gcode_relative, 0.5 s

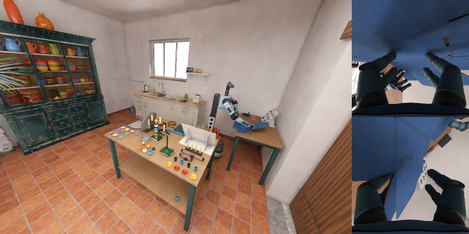R 571 -142 80, 38 85 -36, -53 52 67, 66, tips 18 -40 130, 19 41 131, -19 41 131, -19 -45 130. L 424 21 30, 57 -54 -61, 69 72 0, 56, tips 18 36 131, 19 -35 131, -19 -36 131, -19 36 131. Base. Camera 71 -2264 958, -36 84 -40, 91 41 5

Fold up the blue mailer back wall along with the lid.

T1 G91 G1 X-29.6 Y-8.2 Z22.3 A-12.2 B-15.6 C20.3 S63.8
T1 M100 (thumb) 0.0 -0.4 1.2
T1 M100 (ring) 0.0 5.5 0.2
T2 G91 G1 X0.0 Y0.0 Z0.0 A0.0 B0.0 C0.0 S56.3
